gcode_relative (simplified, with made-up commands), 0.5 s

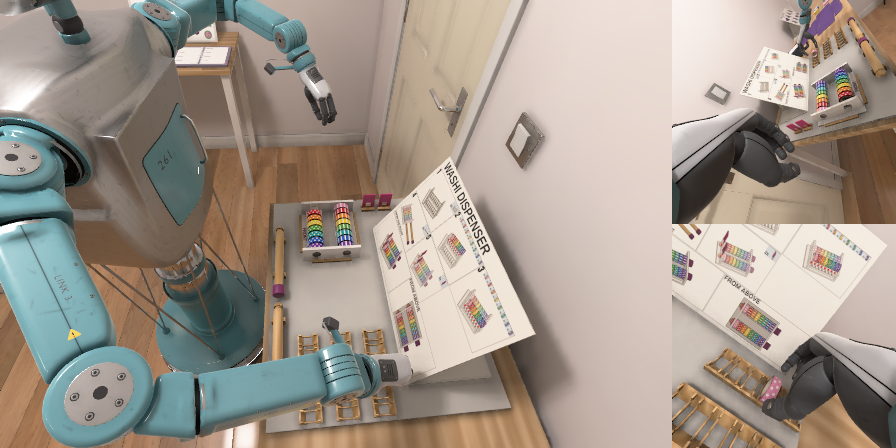R 584 -356 64, -2 15 -99, 99 11 0, 32, tips 15 14 124, 15 78 125, 6 44 74. L 430 293 215, 17 2 -99, -66 75 -9, 16, tips 16 -31 124, 24 -62 125, 6 -62 125. Base. Camera 470 -543 760, 1 63 -78, 100 2 4

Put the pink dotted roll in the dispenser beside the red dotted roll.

T1 G91 G1 X0.1 Y-0.5 Z-22.0 A0.0 B0.0 C0.0 S28.7
T1 M100 (thumb) 0.8 3.3 0.0
T1 M100 (index) 0.0 -3.1 0.0
